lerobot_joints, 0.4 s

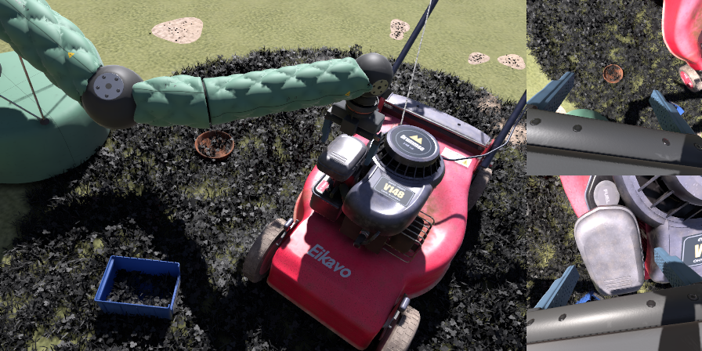R joints 60 42 -47 57 59 -95 -39, 954 -568 410, 0 0 -100, 70 -71 0, 110. L joints 91 13 -83 75 89 -97 62, 883 -94 653, 0 0 -100, 0 -100 0, 110. Torso joints 244. Camera 601 -1196 1060, 16 64 -75, 99 -15 7
{"right_j1.pos": 59.9, "right_j2.pos": 41.8, "right_j3.pos": -46.7, "right_j4.pos": 57.4, "right_j5.pos": 59.4, "right_j6.pos": -94.8, "right_j7.pos": -39.1, "right_grip.pos": 100, "left_j1.pos": 91.1, "left_j2.pos": 12.9, "left_j3.pos": -82.9, "left_j4.pos": 74.5, "left_j5.pos": 88.6, "left_j6.pos": -97.1, "left_j7.pos": 61.6, "left_grip.pos": 100, "t1.pos": 243.7}

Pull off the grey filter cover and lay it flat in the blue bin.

{"right_j1.pos": 59.3, "right_j2.pos": 41.5, "right_j3.pos": -46.7, "right_j4.pos": 56.9, "right_j5.pos": 59.2, "right_j6.pos": -93.9, "right_j7.pos": -39.4, "right_grip.pos": 100, "left_j1.pos": 91.1, "left_j2.pos": 12.9, "left_j3.pos": -82.8, "left_j4.pos": 74.5, "left_j5.pos": 88.6, "left_j6.pos": -97.1, "left_j7.pos": 61.6, "left_grip.pos": 100, "t1.pos": 243.7}
